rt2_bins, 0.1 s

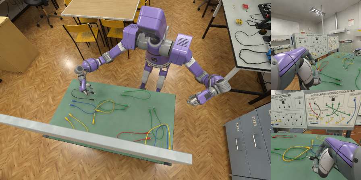R 523 -385 63, 2 60 -80, 98 15 14, 1, tips 17 34 107, 19 56 108, 6 44 63, -10 42 56. L 373 346 233, 21 -62 -75, -88 21 -42, 10, tips 18 -29 106, 17 -65 108, 6 -44 74, -10 -40 66. Base. Camera 825 204 1018, -43 -23 -87, -41 91 -4

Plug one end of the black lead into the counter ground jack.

0 125 125 149 139 131 114 254 128 128 128 128 128 128 128 128 128 128 128 128 128 128 128 128 128 128 227 128 128 128 128 128 128 128 128 128 128 128 128 128 128 128
